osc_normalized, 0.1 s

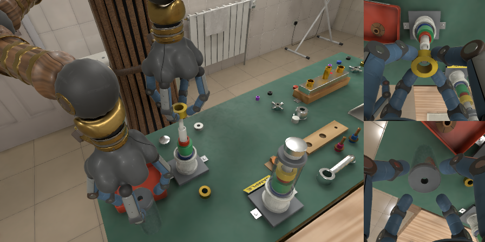R 860 -142 161, 0 1 -100, 6 100 1, 68, tips 0 -44 178, 44 0 179, 0 44 179, -44 0 179. L 720 8 254, 0 0 -100, -82 57 0, 36, tips 0 28 178, 28 0 177, 0 -28 178, -28 0 177. Base. Camera 1146 -83 601, -73 16 -67, 30 95 -10

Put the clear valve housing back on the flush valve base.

[0.001, 0.001, -0.091, 0.000, 0.000, 0.000, 0.30, 0.000, 0.000, 0.000, 0.000, 0.000, 0.000, 0.000, 0.000, 0.000, 0.000, 0.000, 0.000, 0.000, 0.003, -0.063, 0.000, 0.000, 0.000, 0.79, 0.000, 0.000, 0.000, 0.000, 0.000, 0.000, 0.000, 0.000, 0.000, 0.000, 0.000, 0.000, 0.000, 0.000, 0.000]
